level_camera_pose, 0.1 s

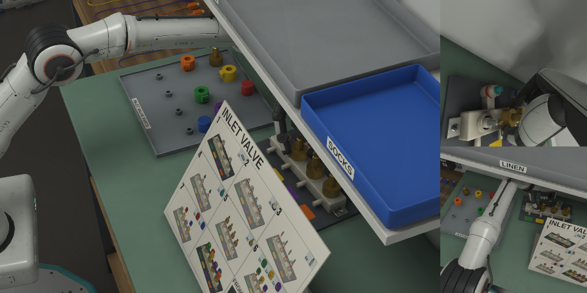R 151 1068 1155, -7 89 -44, 98 -2 -21, 21, tips 21 37 176, 22 93 178, 10 64 89, -15 61 79, -31 60 72. Base. Camera 1130, -2 68 74, 100 3 0
R538767539493589456598498479021t500500500i500500500m500500500r500500500l500500500 B500500500

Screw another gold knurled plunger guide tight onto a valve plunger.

R537767539507589456599497511026t500497500i500504500m500500502l501500500
